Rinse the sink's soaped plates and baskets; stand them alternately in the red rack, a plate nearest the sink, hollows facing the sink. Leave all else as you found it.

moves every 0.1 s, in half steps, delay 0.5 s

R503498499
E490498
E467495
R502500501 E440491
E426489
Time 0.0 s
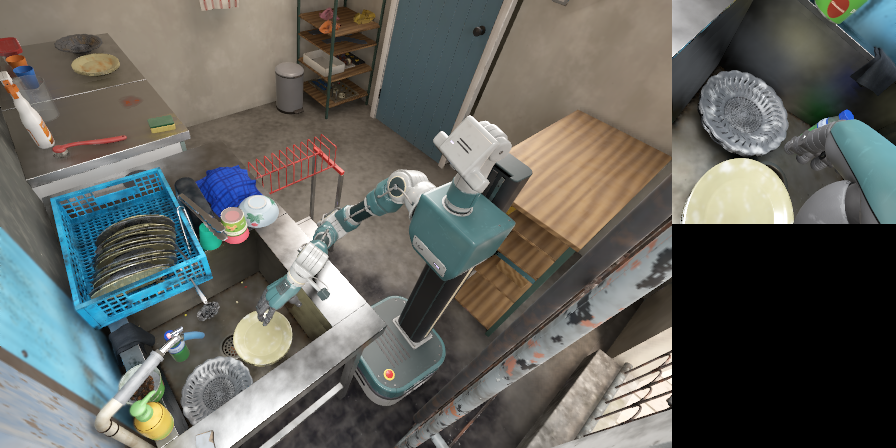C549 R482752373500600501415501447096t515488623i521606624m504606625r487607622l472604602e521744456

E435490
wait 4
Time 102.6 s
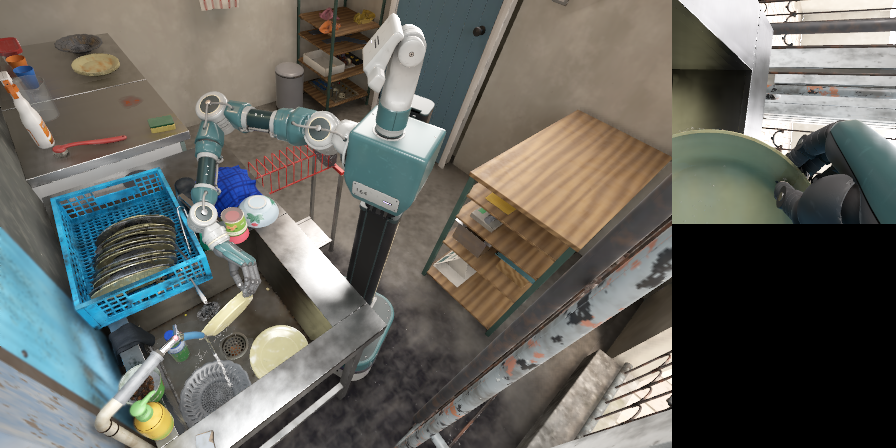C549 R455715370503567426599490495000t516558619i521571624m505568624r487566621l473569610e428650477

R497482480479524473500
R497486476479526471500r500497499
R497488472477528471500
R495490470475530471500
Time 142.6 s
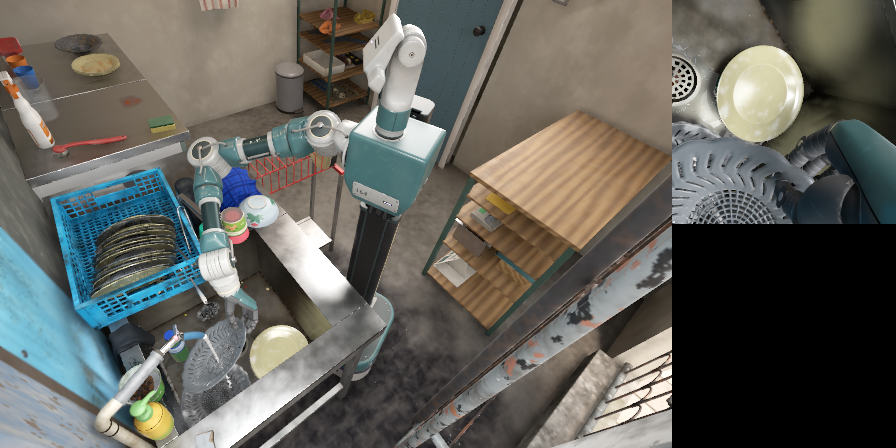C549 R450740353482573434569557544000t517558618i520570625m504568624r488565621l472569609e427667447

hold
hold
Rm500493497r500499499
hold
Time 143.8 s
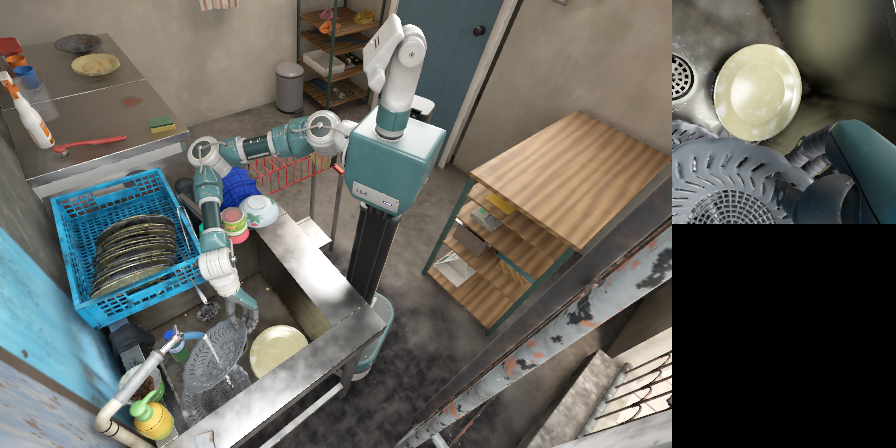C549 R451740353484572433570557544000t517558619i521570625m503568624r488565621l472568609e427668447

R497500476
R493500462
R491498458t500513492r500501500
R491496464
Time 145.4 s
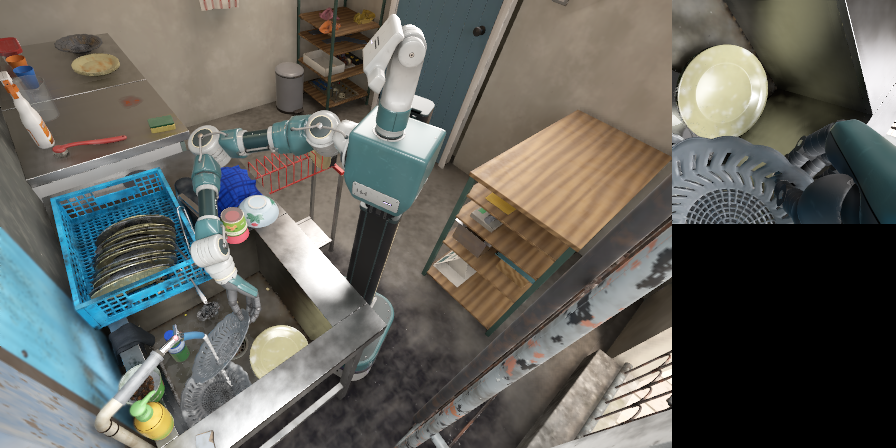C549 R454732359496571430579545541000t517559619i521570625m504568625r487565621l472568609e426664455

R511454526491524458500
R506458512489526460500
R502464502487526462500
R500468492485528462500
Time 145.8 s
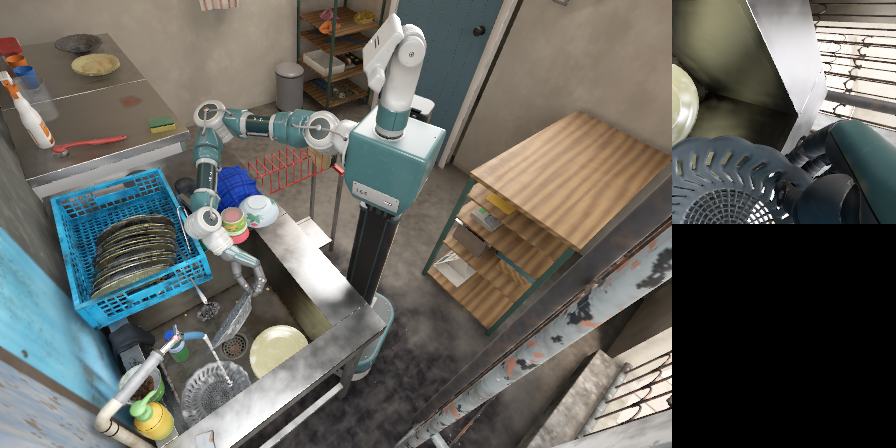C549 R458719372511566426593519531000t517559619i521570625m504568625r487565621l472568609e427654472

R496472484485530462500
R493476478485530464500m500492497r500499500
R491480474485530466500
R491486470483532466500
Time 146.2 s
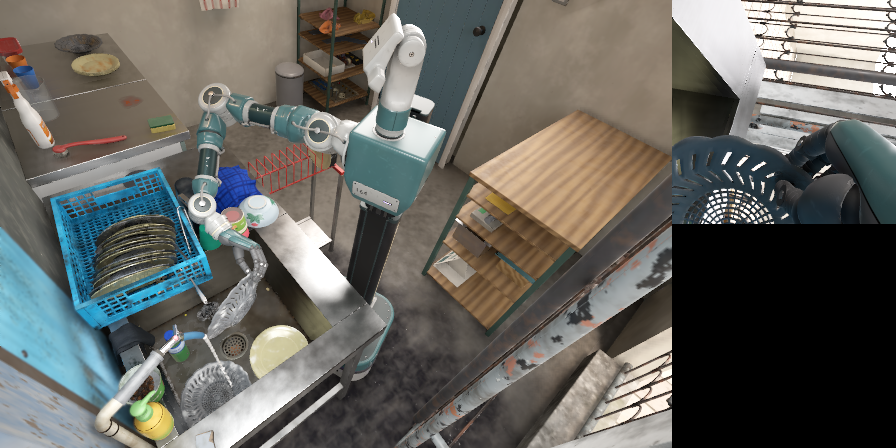C549 R460709376515557419599493513000t517559619i521570625m504568625r487565621l472568609e430646481

R491492464483532466500i500485496r500501500
R489498460483534466500
R489500458481536464500
R489504456479538465500r500497500
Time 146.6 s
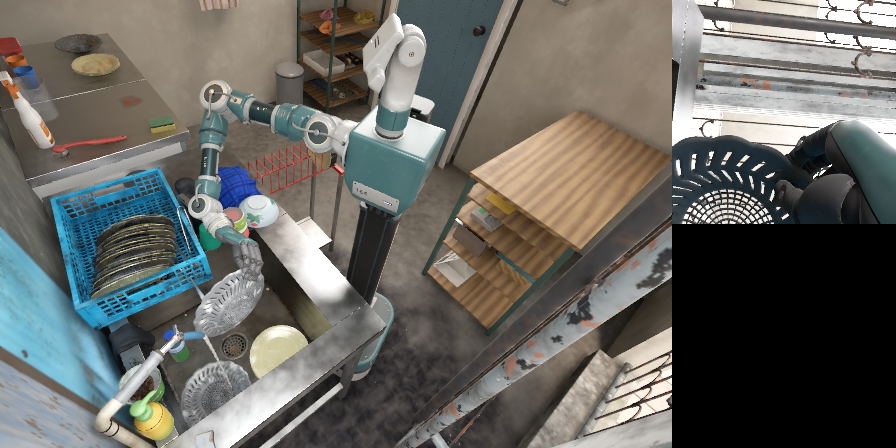C549 R458703372510545411595468494000t517559619i521570625m504568625r487565621l472568609e430644483

R491510452477540463500
R495516454477542463500e511584466
R497522460477540465500r500503500
R497520470481534472500
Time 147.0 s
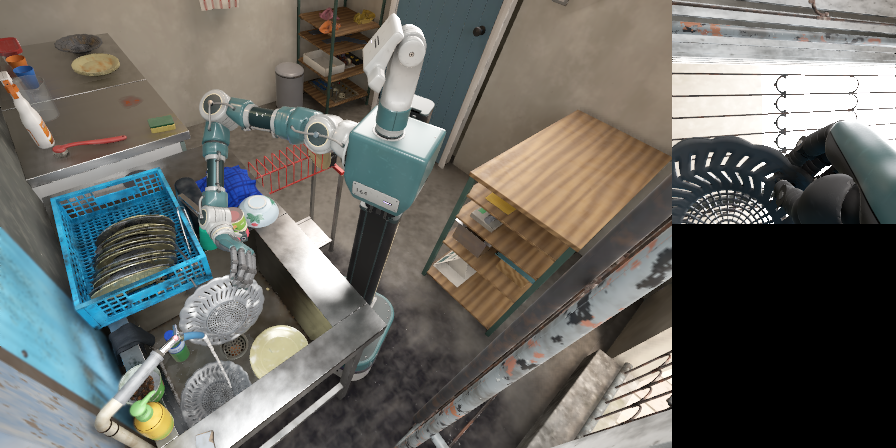C549 R455702364498534406581445479000t517559619i521570625m504568625r487565621l472568609e430650481

R500514482487524480500
R502504492494512490500i500486496r501497499
hold
hold
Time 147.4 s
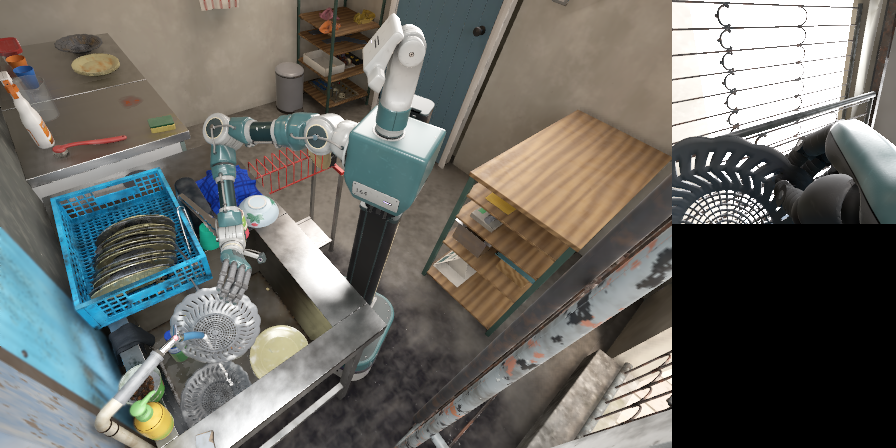C549 R452705355478522405555423469000t517559619i521570625m504567625r487564621l472568609e431665475

hold
hold
hold
R504496500
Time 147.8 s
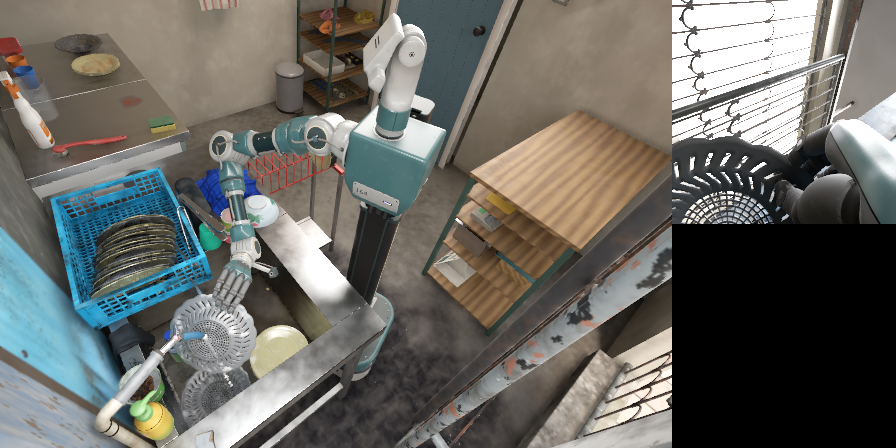C549 R451707352467518407541414469000t517559619i521570625m504567625r488565621l472568609e434676471

hold
hold
hold
R502500502500504496500
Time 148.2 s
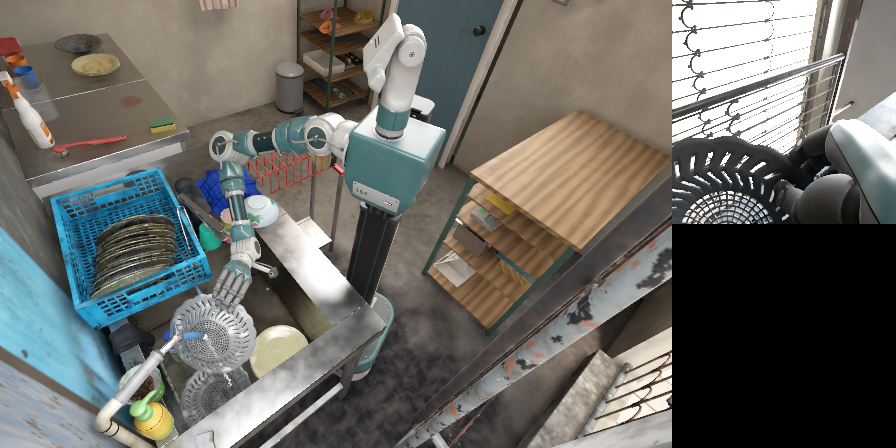C549 R451707352467518407541414469000t517559619i521570625m504567625r488565621l472568609e434676471

R502500504502506494500
R510502502502508492500
R518502502502506492500
R524502499502504494500
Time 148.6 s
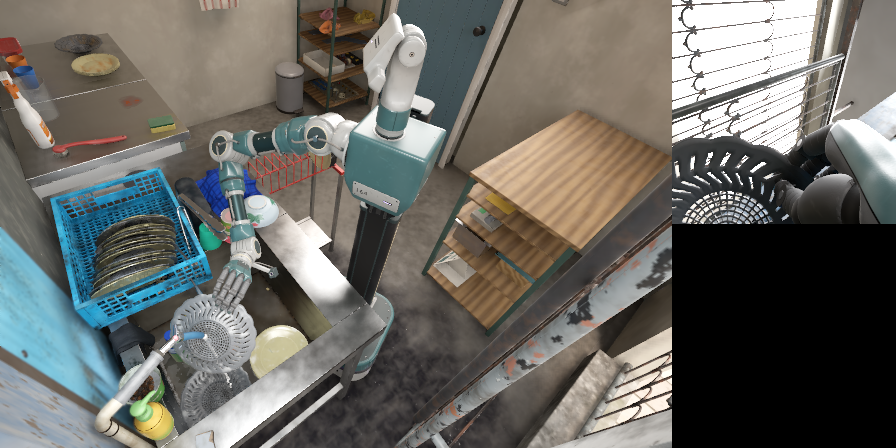C549 R451707351467518407541414469000t517559619i521570625m504567625r488565621l472568609e434676471

R524498497
R518498498
hold
R496498502
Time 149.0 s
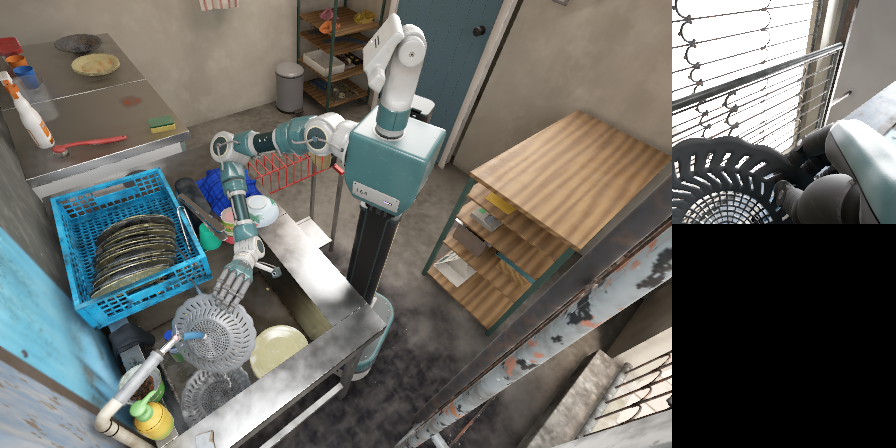C549 R452707352464521409536413466000t517559619i521570625m504567625r488565621l472568609e435677472

R484498504
R474498505
R470498507
R468498507
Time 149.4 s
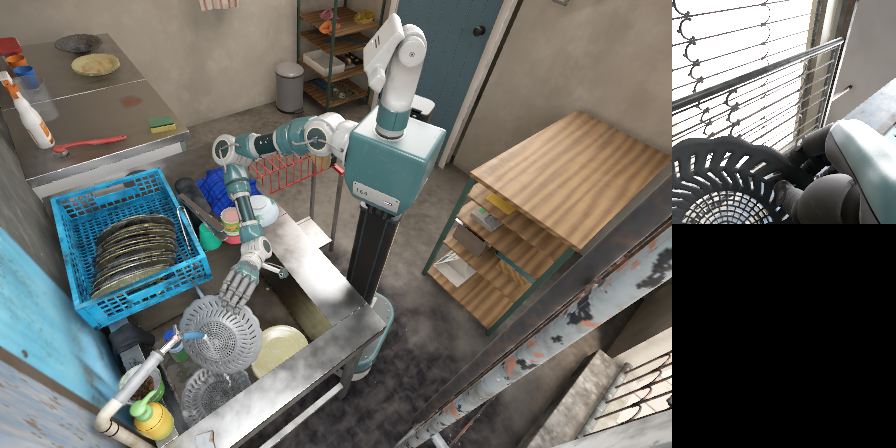C549 R455707351464522409534413465000t517559619i521570625m504567625r488565621l472568609e436680471

R470498507
R476498505t499513492m501492496r499499500
R484498504
R496500502
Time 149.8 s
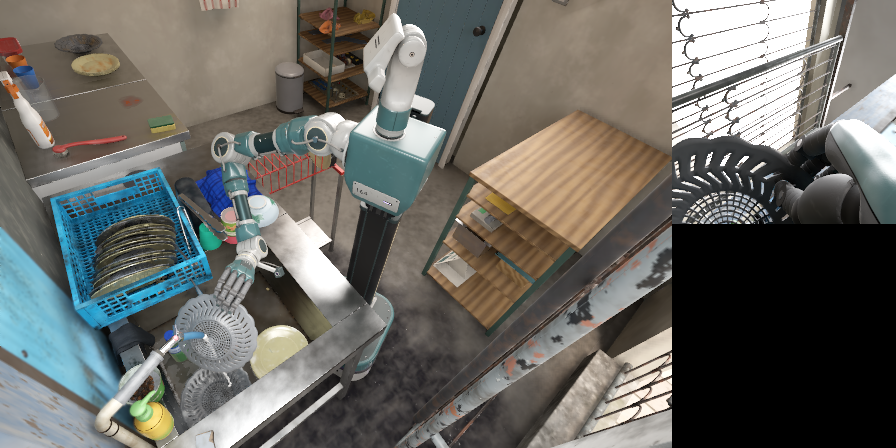C549 R452707352464522409533412465000t517559619i521570625m504567625r488565621l472568609e436678472

R508498500r500501501
R520498499
R530496503500498500500
R543492523500492502500
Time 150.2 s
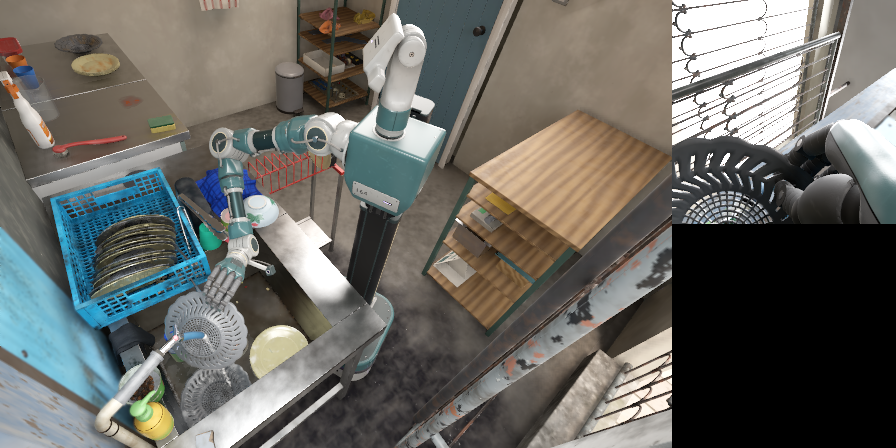C549 R445707353464522409534412465000t517559619i521570625m504567625r488565621l472568609e434675473

R551484549502482504500
R558474582504474506500
R561468606504466508500
R561470620506462510500
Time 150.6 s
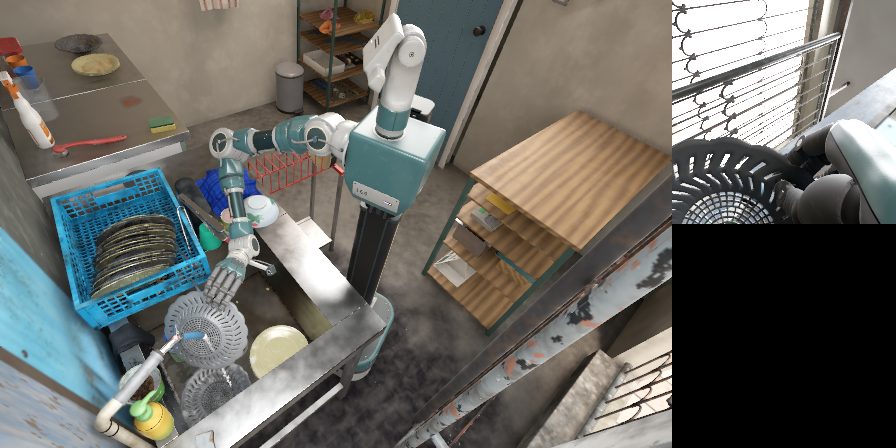C549 R446707353464522409534413465000t517559619i521570625m504568625r487566622l472568609e434675473

R557474625506460512500
R551480627506462512500
R547486629506462512500
R544492631506462512500
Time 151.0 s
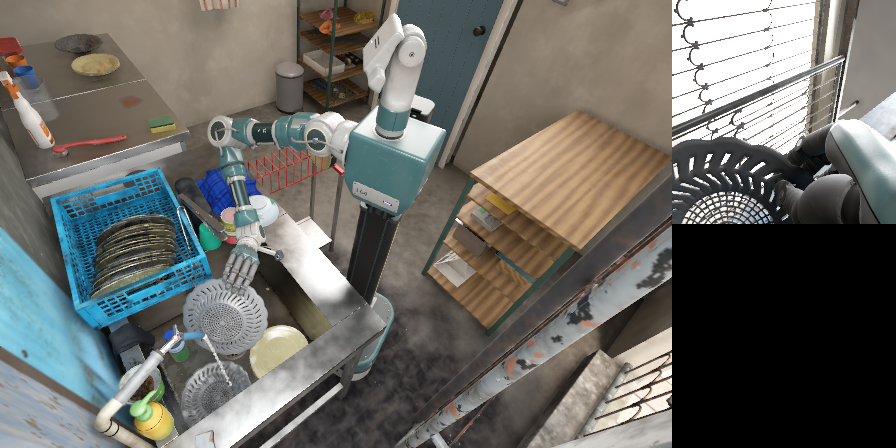C549 R457703365476523406541414468000t517559619i521570625m504568625r487566622l472568609e433668478

R540496633508462512500
R536498635508462512500e512426502
R534500635508462512500e510438496
R530502635510462512500
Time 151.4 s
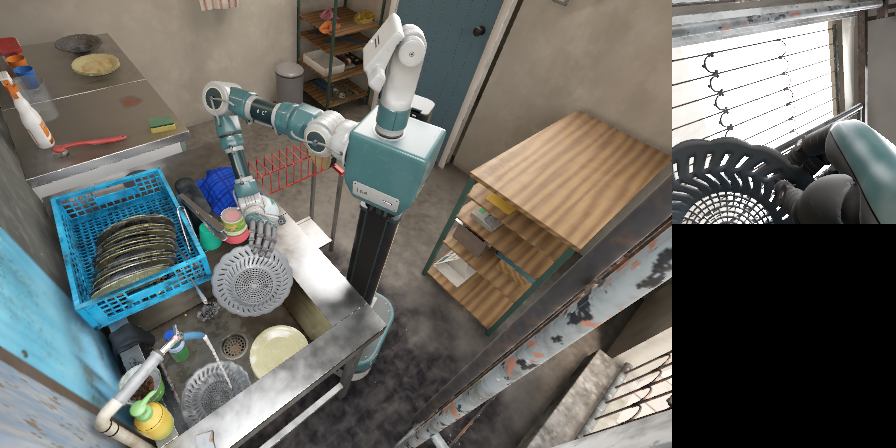C549 R469699391499527404555419477000t517559619i521570625m504568625r487566622l472568609e432643486

R528504635512464512500
R524504635512464512500
R522504637512464512500
R520504638512464512500
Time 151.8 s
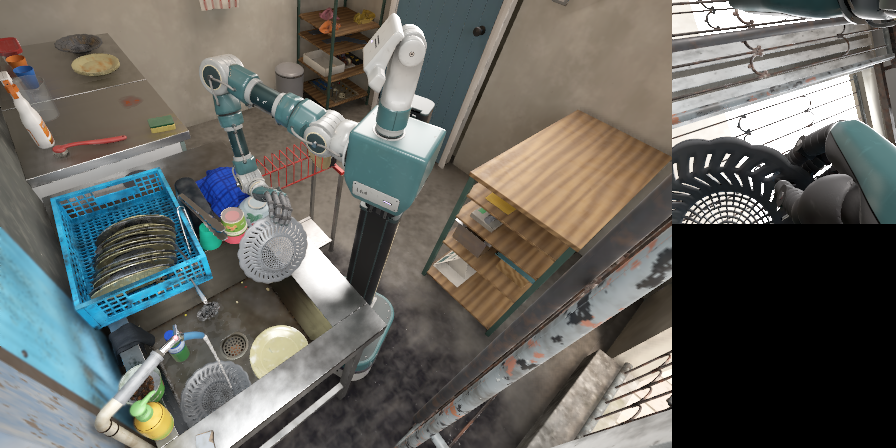C549 R478698419522533408566425489000t517559619i521570625m504568625r487566622l472568609e433625487

R518504638512464512500
R516504638512462512500
R514504638512462512500
R510504636512462512500
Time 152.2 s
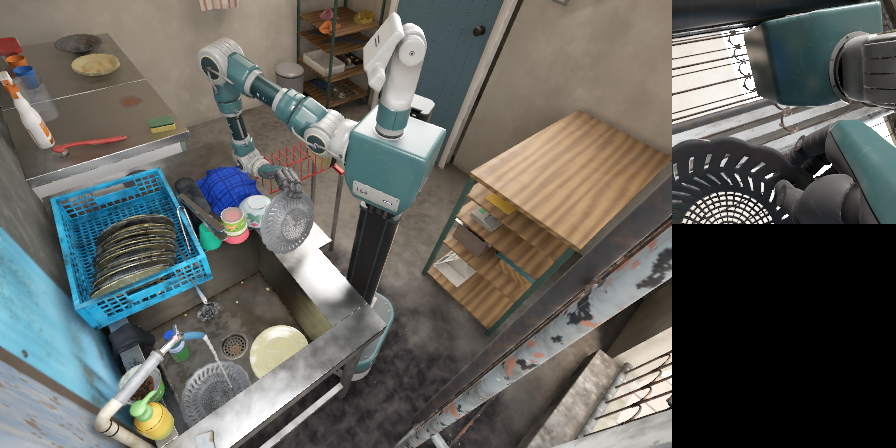C549 R484699447540542419573432500000t517559619i521570625m504568625r487566622l472568609e435614484

R508504636512462512500
R508504638512462510500
R506504638512462510500
R504502638510460510500
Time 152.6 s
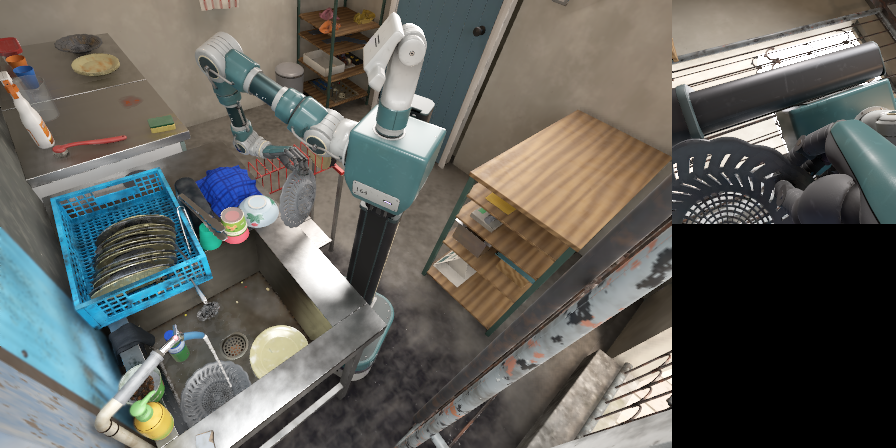C549 R488700476555552435577437514000t517559619i521570625m504568625r487566622l472568609e435611481

R500502638510458510500
R500502636508458508500
R496502636508456508500
R496502636506456506500
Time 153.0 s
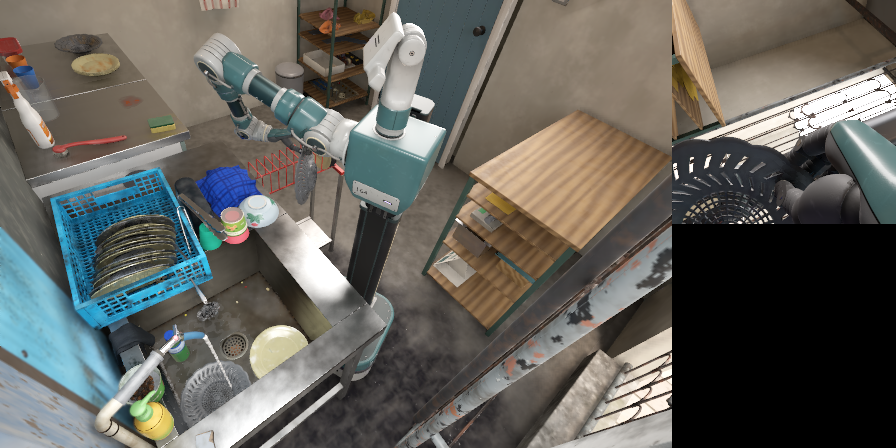C549 R490700501564560452576441527000t517559619i521570625m504568625r487566622l472568609e434612480

R494500636506454504500
R492500636504452502500
R488500634502450500500
R487502628500452498500
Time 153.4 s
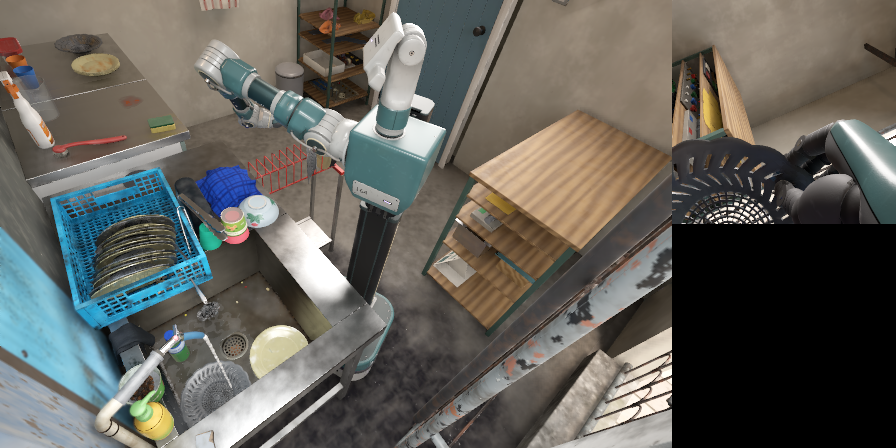C549 R490701534571567477568443546000t517559619i521570625m504568625r487566622l472568609e433616481

R487502618500454498500
R488502590500464498500
R492500558500474498500
R495500528
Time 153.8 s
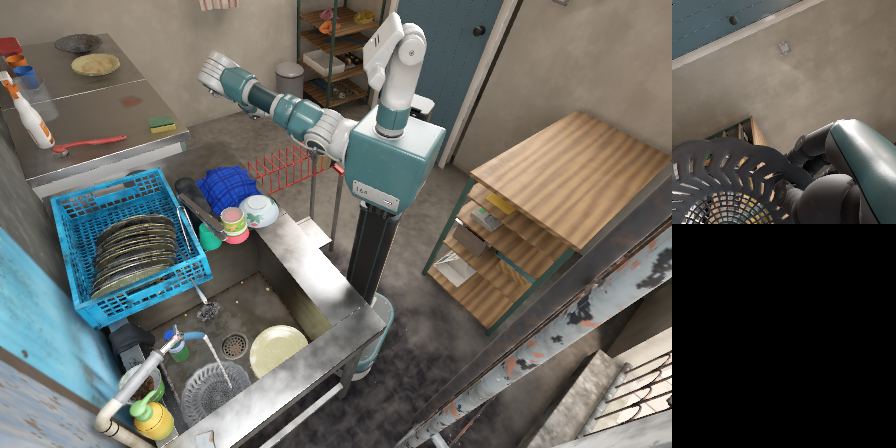C549 R489701563572569502552443564000t517559619i521570625m504568625r487566622l472568609e432624484

hold
hold
hold
R502498498
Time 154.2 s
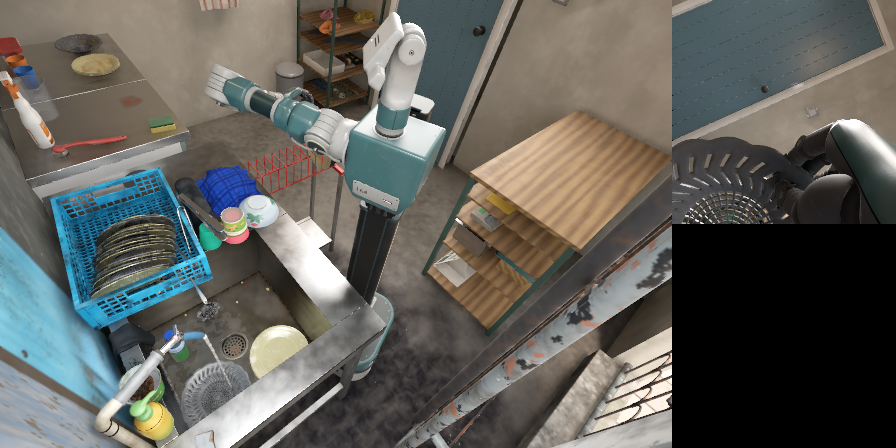C549 R486702586571568521531444576000t517559619i521570625m504568625r487566622l472568609e433634488

hold
R502502496502498500500
R502512496502500502500t500512493
R504524496
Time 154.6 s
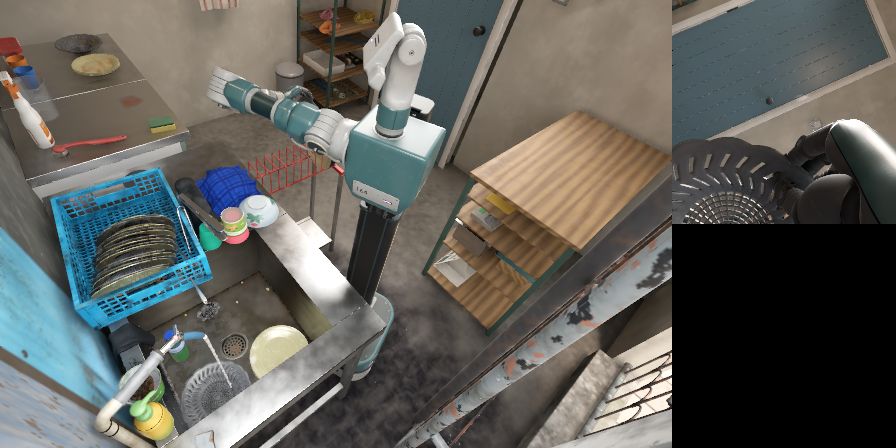C549 R486702588570567524528443577000t517559619i521570625m504568625r487566622l472568609e433636489

R504538496504502504500
R504550494
R504554494502500504500
R502556494500500506500
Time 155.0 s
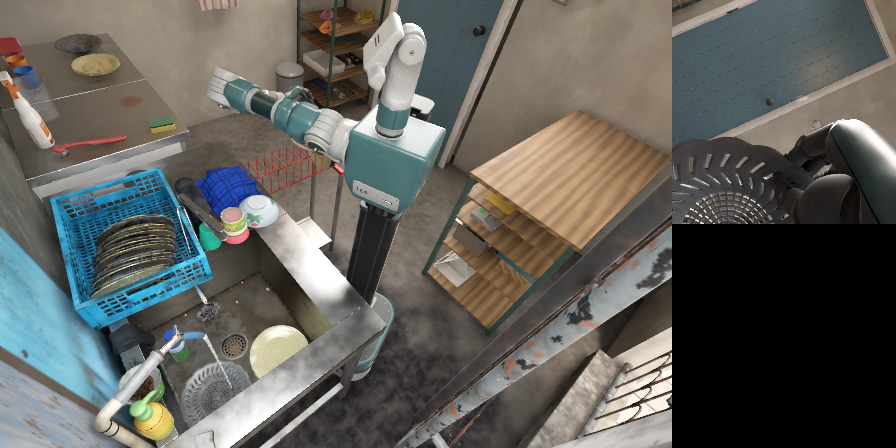C549 R486702588570567525528443577000t517559619i521570625m504568625r487566622l472568609e433636489

R502558494498500506500
R500560494498500506500
R502560494498500506500
R502556494500500506500
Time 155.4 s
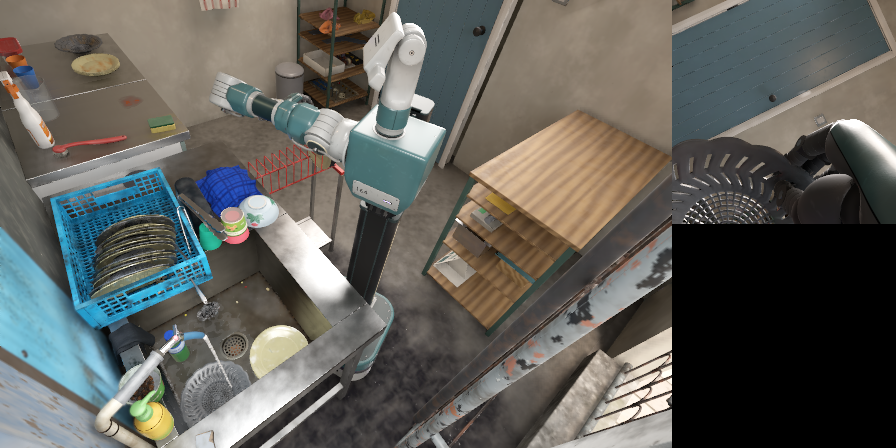C549 R487711588569568525530442576000t517559619i521570625m504568625r487566622l472568609e434641491

R502552494500498506500
R502546496500498506500
R504540496
R502532498
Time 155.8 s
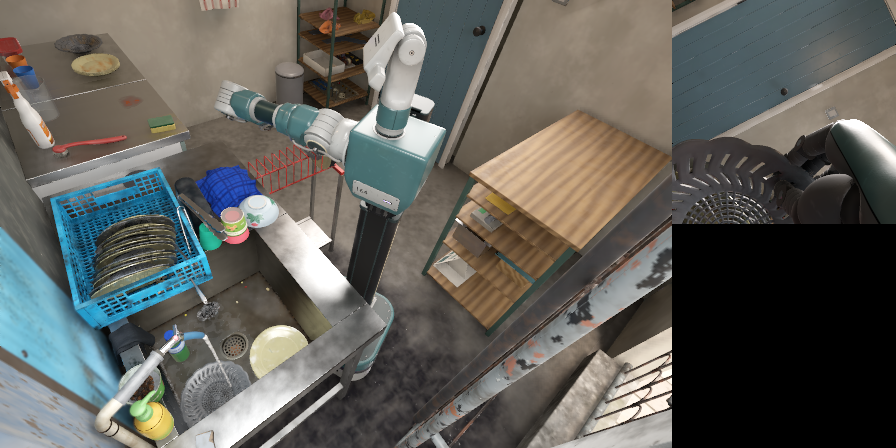C549 R487724588566571524533444576000t517559619i522570625m504568625r487566622l472568609e436648493

R500526498498500500500
R500518498
R500510498
R502504498
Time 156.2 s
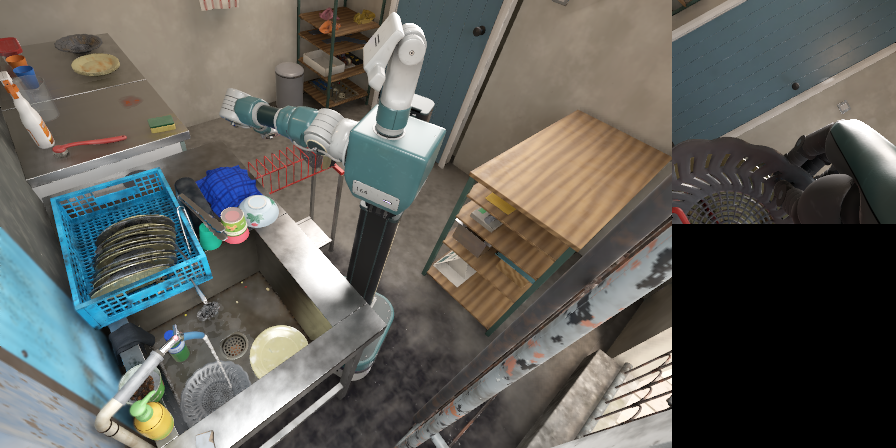C549 R487735587563574524534446577000t517559619i521570625m504568625r487566622l472568609e439655495

hold
hold
hold
hold
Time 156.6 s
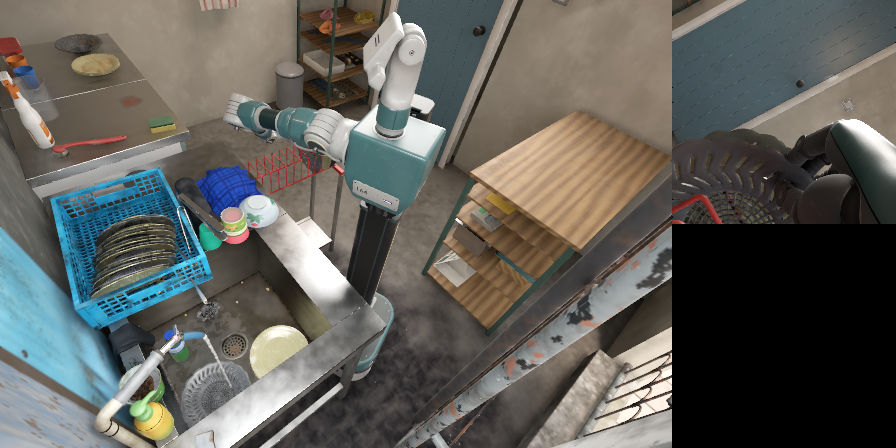C549 R487740587563574524534446577000t517559619i521570625m504568625r487566622l472568609e441660496

R500498496
R498500494
hold
hold
